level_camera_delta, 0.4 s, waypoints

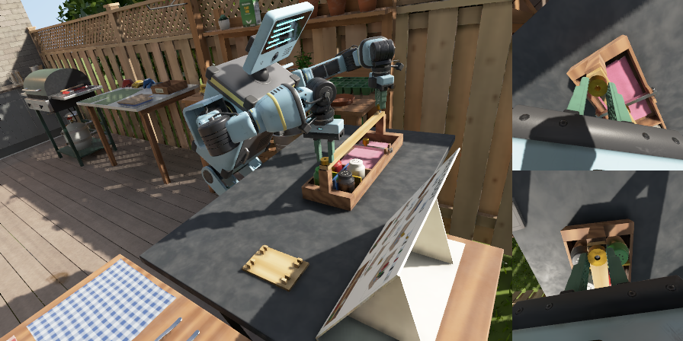R 139 459 887, 0 100 0, -85 0 53, 27. L 432 448 1255, -1 100 1, 12 1 -99, 28. Base. Camera 1425, -8 47 88, 99 17 0

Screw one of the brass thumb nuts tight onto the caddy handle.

R501501499499533500496 L500500500500500500494
